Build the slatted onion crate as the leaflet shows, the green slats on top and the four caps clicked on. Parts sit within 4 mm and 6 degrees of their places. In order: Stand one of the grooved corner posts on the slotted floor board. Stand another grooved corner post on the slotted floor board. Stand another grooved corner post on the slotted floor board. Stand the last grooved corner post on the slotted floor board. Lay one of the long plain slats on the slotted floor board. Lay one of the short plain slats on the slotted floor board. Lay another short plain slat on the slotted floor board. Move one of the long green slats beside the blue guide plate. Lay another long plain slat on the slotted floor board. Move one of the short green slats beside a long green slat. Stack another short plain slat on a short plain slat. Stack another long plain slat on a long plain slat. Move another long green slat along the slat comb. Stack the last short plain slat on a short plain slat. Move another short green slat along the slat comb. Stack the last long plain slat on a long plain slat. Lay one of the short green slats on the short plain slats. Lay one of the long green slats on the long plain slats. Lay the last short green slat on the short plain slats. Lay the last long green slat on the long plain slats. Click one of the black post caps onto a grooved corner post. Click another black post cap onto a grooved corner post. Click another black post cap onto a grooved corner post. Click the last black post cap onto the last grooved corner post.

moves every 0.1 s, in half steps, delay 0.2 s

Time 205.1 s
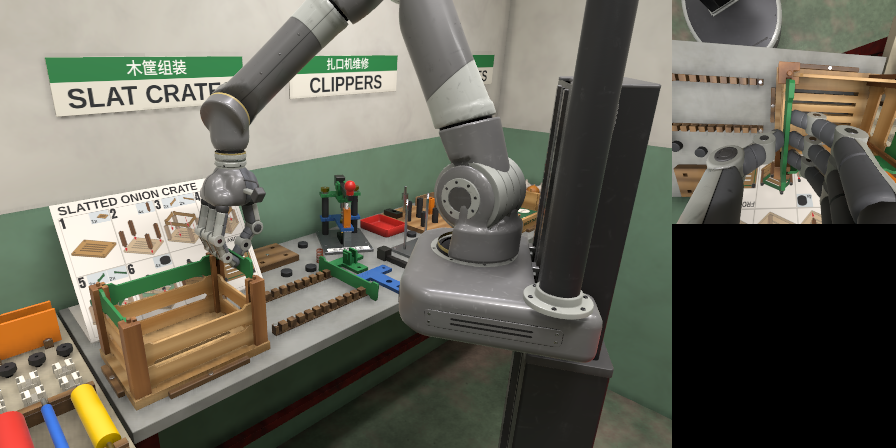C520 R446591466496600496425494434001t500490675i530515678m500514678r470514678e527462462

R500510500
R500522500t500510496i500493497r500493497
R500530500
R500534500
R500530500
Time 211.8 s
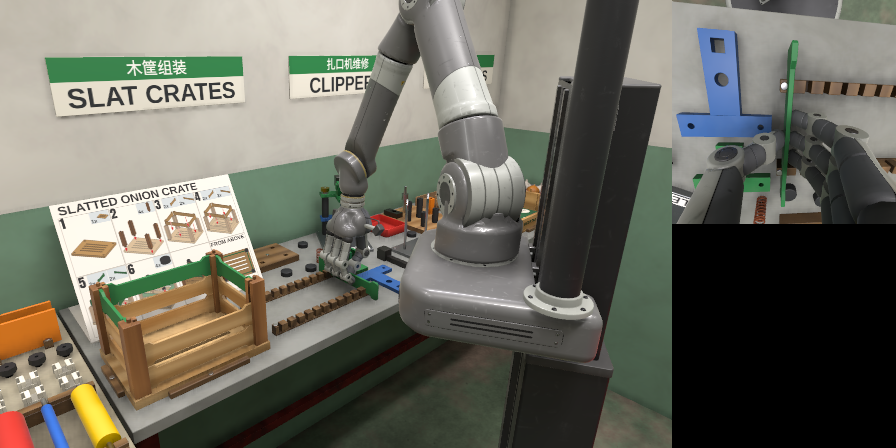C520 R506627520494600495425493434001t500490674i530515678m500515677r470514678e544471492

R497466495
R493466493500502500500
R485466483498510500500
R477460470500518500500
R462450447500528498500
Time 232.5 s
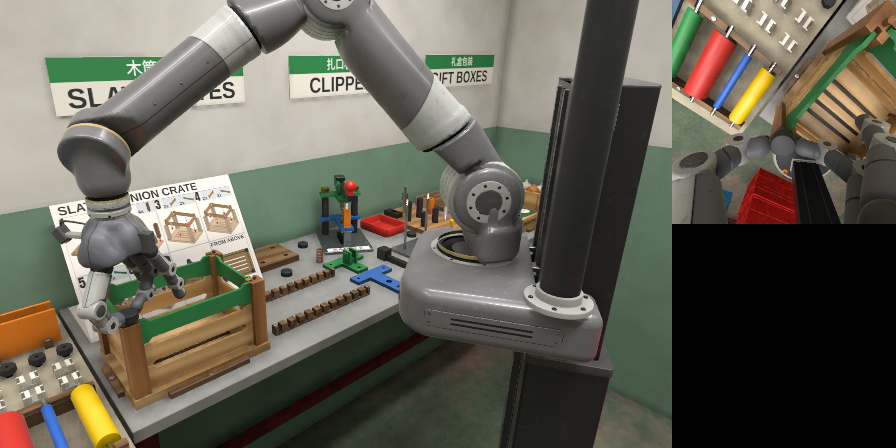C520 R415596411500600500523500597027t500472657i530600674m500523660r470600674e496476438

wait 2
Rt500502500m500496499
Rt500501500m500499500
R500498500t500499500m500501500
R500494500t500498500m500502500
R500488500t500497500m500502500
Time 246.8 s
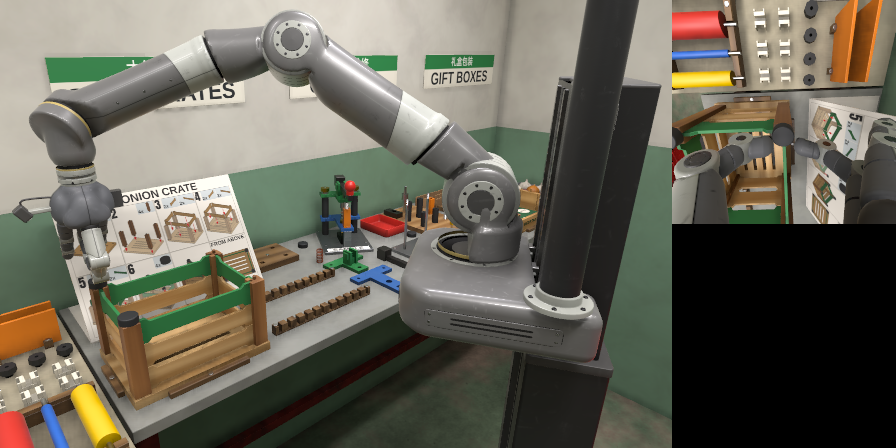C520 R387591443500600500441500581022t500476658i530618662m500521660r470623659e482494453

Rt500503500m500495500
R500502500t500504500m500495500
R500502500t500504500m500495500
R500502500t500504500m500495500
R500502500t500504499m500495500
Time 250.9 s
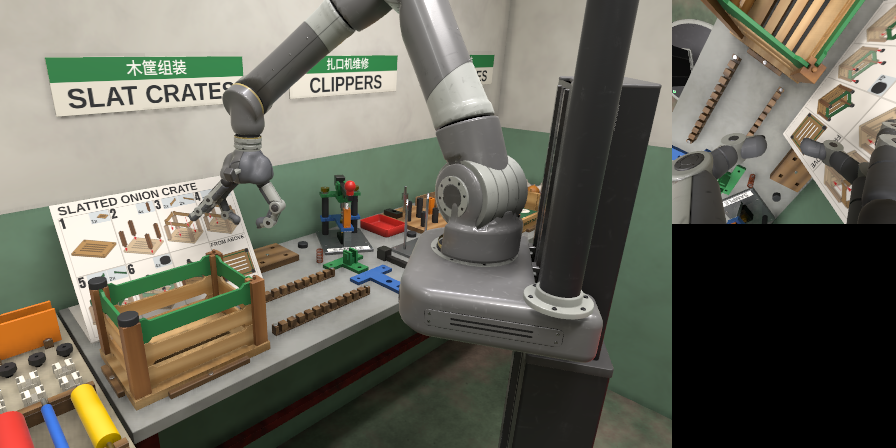C520 R453588506494600498403494523040t500467658i530623659m500530660r470624657e535465477

R563504606498474502500
R553514610498472500500
R540530612500470500500
R522552609500472502500
R507566603500474502500
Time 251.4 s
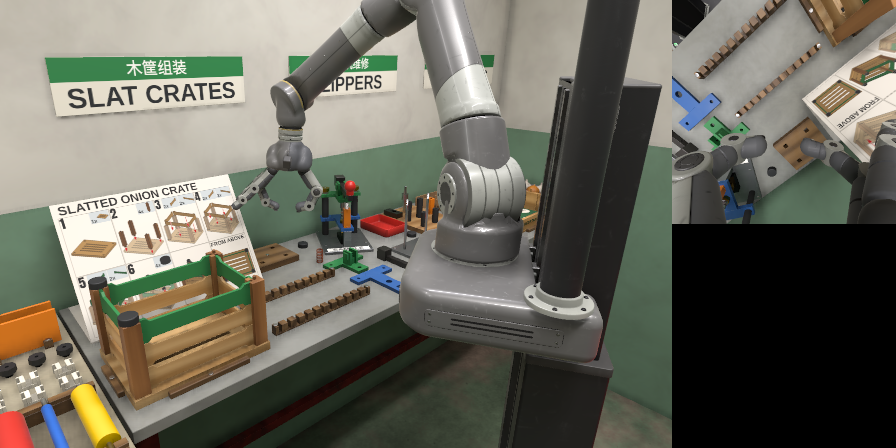C520 R470590535493600494400493496040t500467658i530623659m500530660r470624657e543471492

R499574601500472502500
R496574599500472502500
R497574601502474502500
R498574599502474502500e483600566
R497574589500474502500e480602558
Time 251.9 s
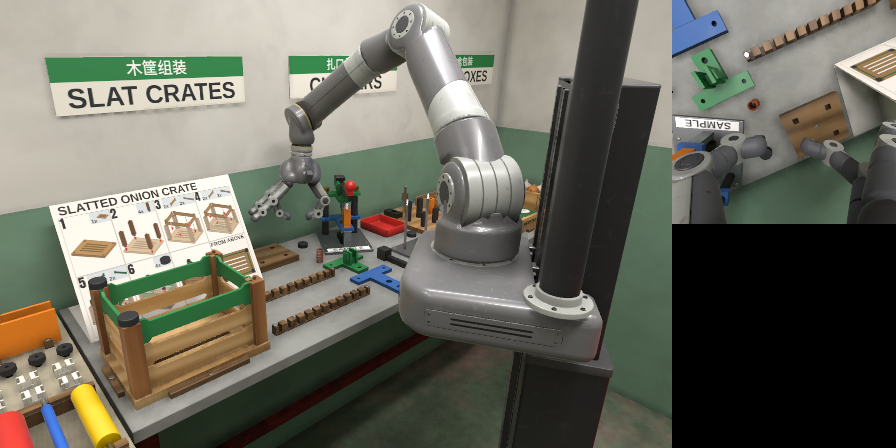C520 R472609564493599490405491470040t500467658i530623659m500530660r470624657e540495515

R497570577502478502500e477592543
R494558546502488500500e482568525
R495542517502496500500
R495520503
hold
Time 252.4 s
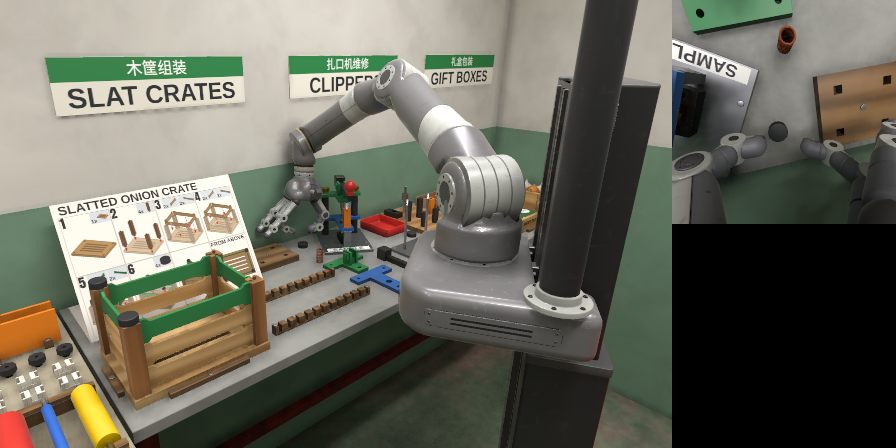C520 R472627583495599488412489453040t500467658i530623659m500530660r470624657e535517525

hold
hold
R500500500
hold
R502506500
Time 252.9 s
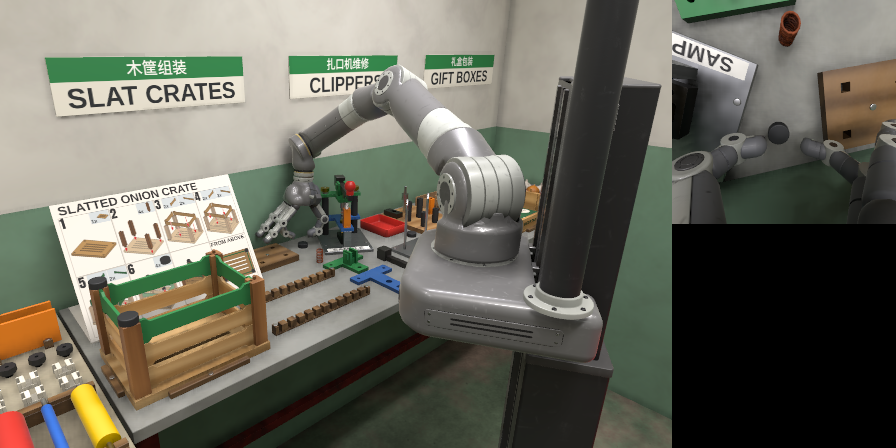C520 R471629583494599489412489453040t500467658i530623659m500530660r470624657e535517525

R502516500502500500500
R504524499
R502526498
R500522500
hold
hold
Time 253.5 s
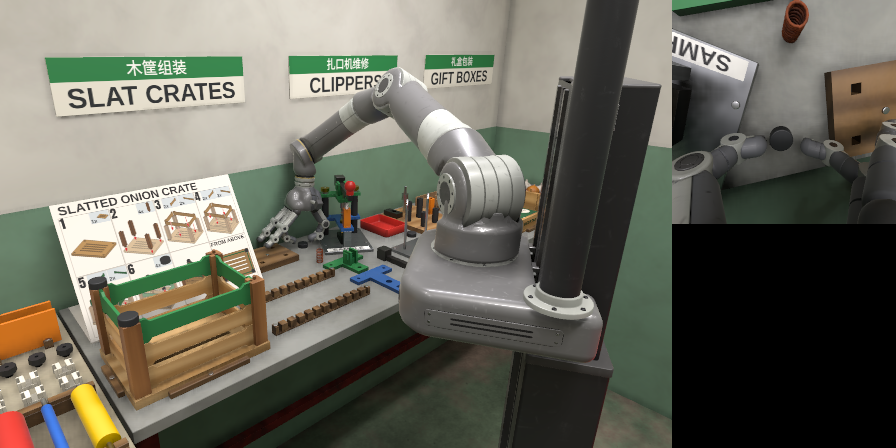C520 R472634583494599489412490453039t500467657i530623659m500530660r470624657e535519526

Rt500506501i500502498m500495500
hold
Rm500495500
Rt500503500m500495500
Rt500502500m500495500
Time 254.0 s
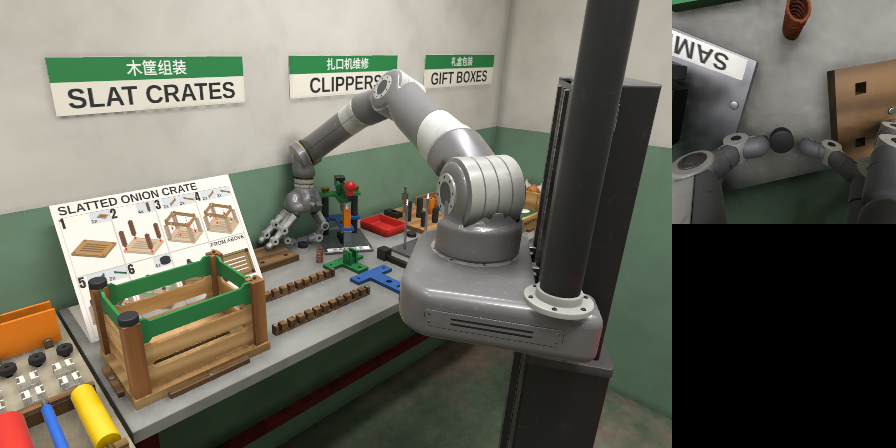C520 R472635584495599490412491453031t500472658i530622659m500526660r470624657e534520526

Rt500502500m500495500
Rt500499499m500499499
Rt500500499i500500499m500496498r500496503
Rt500501498i500496504r500493506
Rt500503499i500494505m500495498r500493506
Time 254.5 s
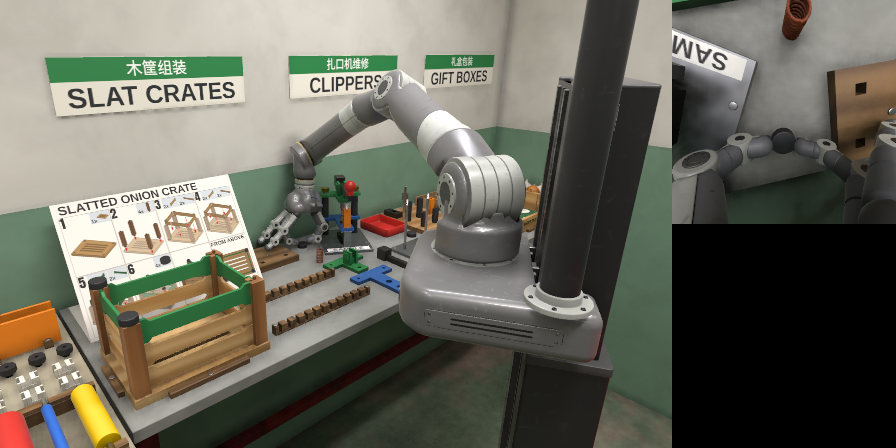C520 R472635583494599490412490453026t500473658i530621660m500522660r470624658e535520526

Ri500494504r500492506
Ri500494504r500492506
Rt500503499i500493505r500492506
R502500500i500492505r500492505
R502498500i500492505r500493504
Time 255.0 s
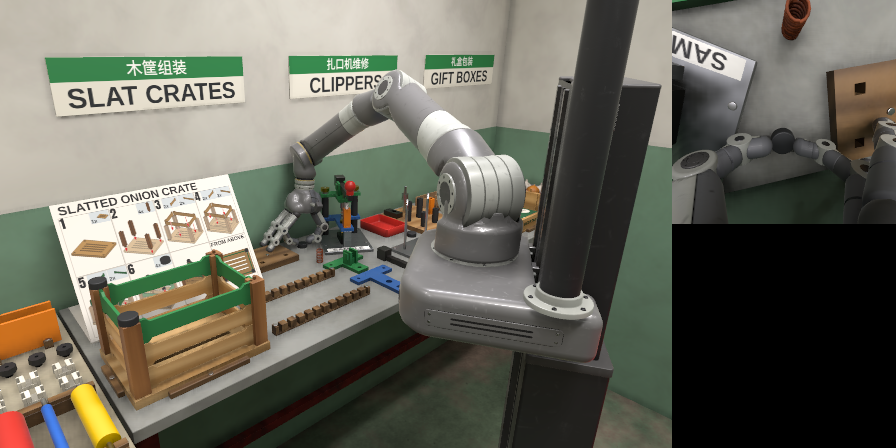C520 R472634583494599489413489453024t500474658i530615665m500521660r470612667e535520526

R500494500i500492505
R500490500i500492505r500495503
R502474500i500492505r500494503
R500454498i500492505
R500444486
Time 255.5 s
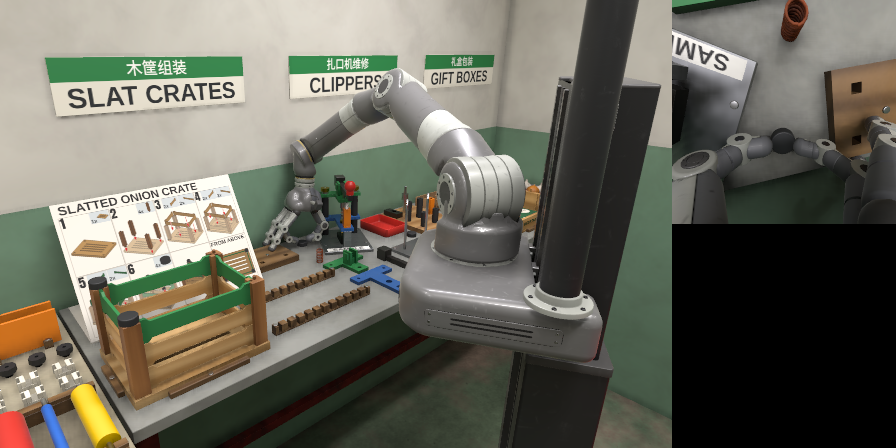C520 R472631584494599489412490453024t500474658i530606670m500521660r470603672e535518526

R502444466500496498500
R502442440500494498500
R502436415502494498500
R503430399502494498500
R503428395502492498500e528412442
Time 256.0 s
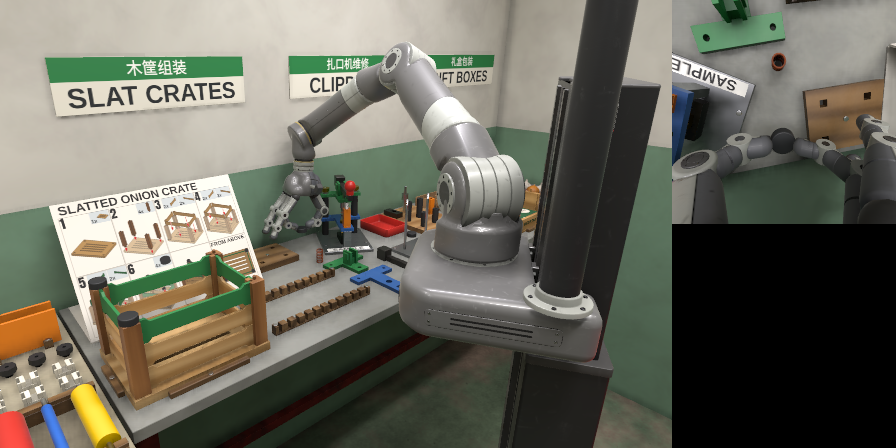C520 R472615571495599491414491450024t500474658i530601674m500521660r470600674e539499518

R505430395500492498500
R505432395500492498500
R502436393500492498500
R496442388500492498500
R493452385500492498500
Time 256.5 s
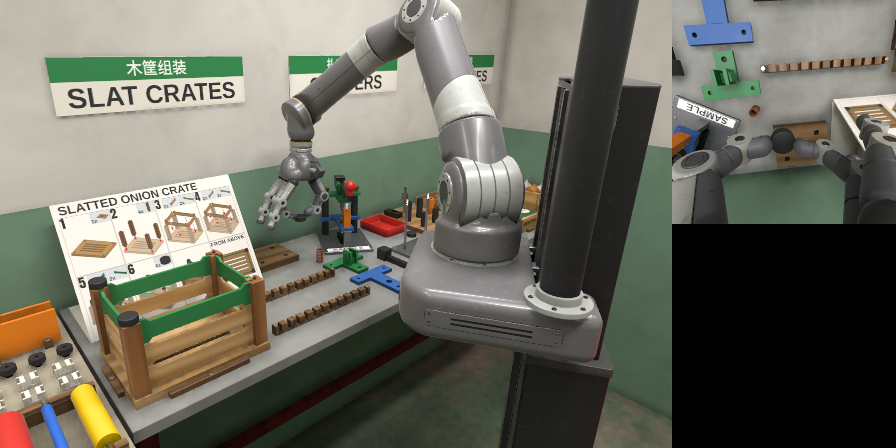C520 R474596541496600494418494443024t500474658i530601674m500521660r470600674e546476498

R487462380500492498500
R482476377500492498500
R478488377500492498500
R476494376500492498500e492476448
R476498376502492498500e492480452
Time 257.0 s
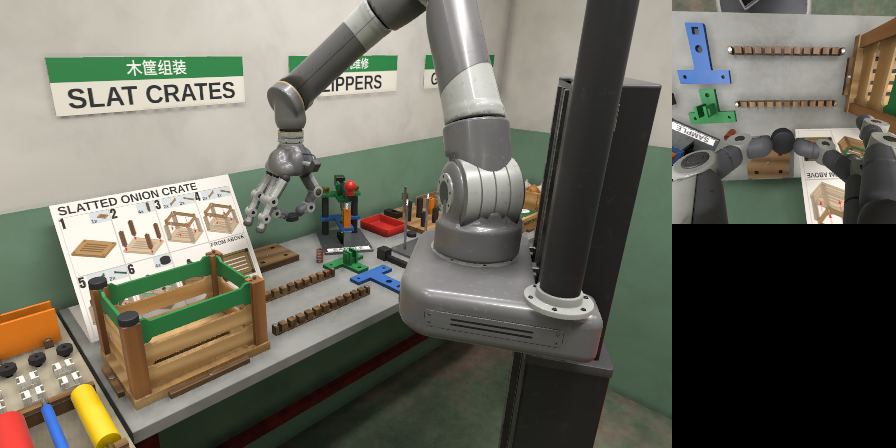C520 R470587508498600496422496437024t500474658i530601674m500521660r470600674e546463477

R476500376502492498500
R476500376500492500500
R476500376500492500500
R478500379502492500500
R476502387502492500500
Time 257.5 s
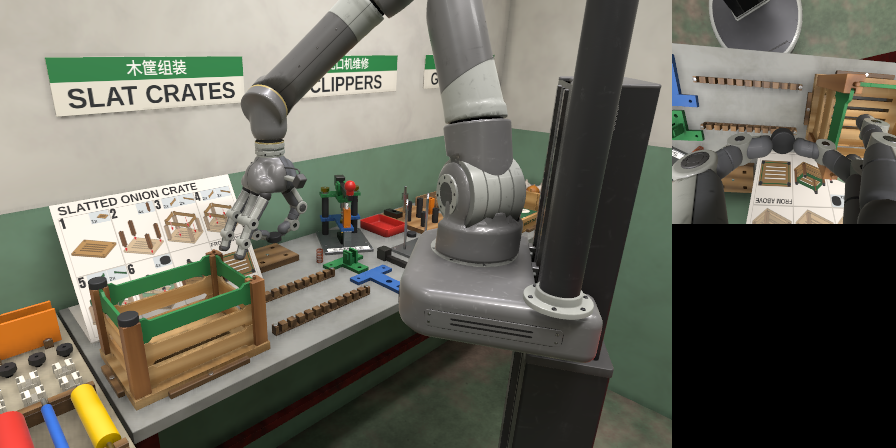C520 R464587474500600499427499431024t500474658i530601674m500521660r470600674e542458464

R480502399500494500500
R486506427500496500500
R492516460
R497518483498498500500
R499510496
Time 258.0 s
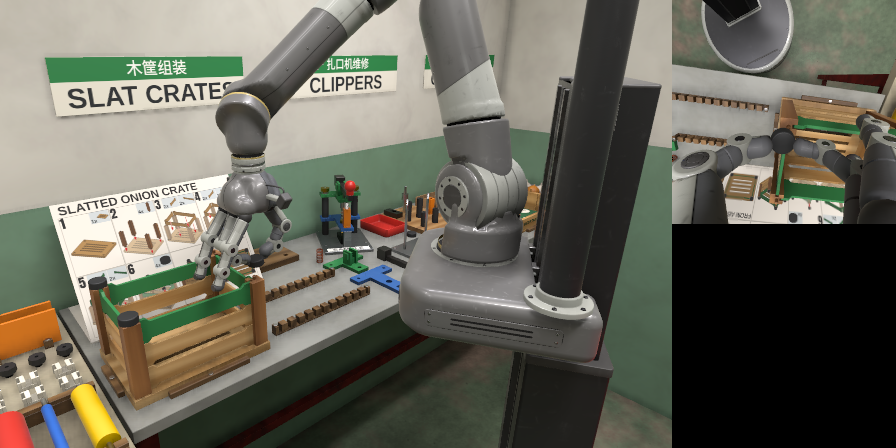C520 R459589450500600501431501428024t500474658i530601674m500521660r470600674e536458459

hold
hold
R499504504492500501500
R499508504484500501500e502508535
R499510504484500501500e502512539
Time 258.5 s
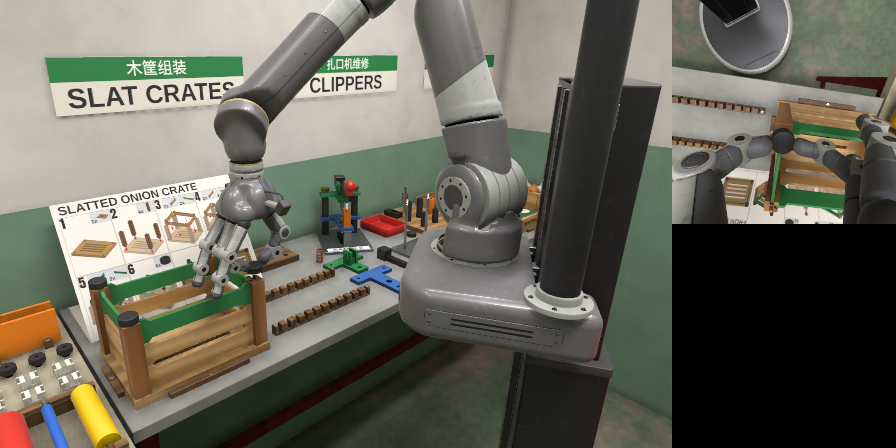C520 R459591450500600498431499427024t500474658i530601674m500521660r470600674e535459461

R500514502486500502500
R498516500
R500516500
R500510500
hold
